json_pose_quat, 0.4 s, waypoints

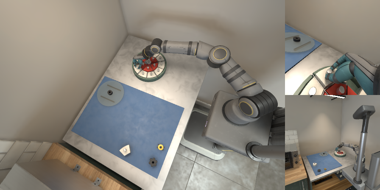R 696 -62 74, 2 35 -94, 100 -8 0, 3, tips 13 28 105, 13 51 105, 6 37 55. Base. Camera 374 345 855, 24 -28 -93, -90 -43 -10
{"arm": {"position": [0.696, -0.062, 0.074], "rotation": [0.123, -0.724, -0.666, -0.130], "gripper": 0.003, "thumb": [0.013, 0.028, 0.105], "index": [0.013, 0.051, 0.105], "middle": [0.006, 0.037, 0.055]}, "base": [0.000, 0.000, 0.000]}

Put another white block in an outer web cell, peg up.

{"arm": {"position": [0.696, -0.062, 0.062], "rotation": [0.121, -0.721, -0.670, -0.130], "gripper": 0.000, "thumb": [0.014, 0.035, 0.103], "index": [0.014, 0.044, 0.103]}}
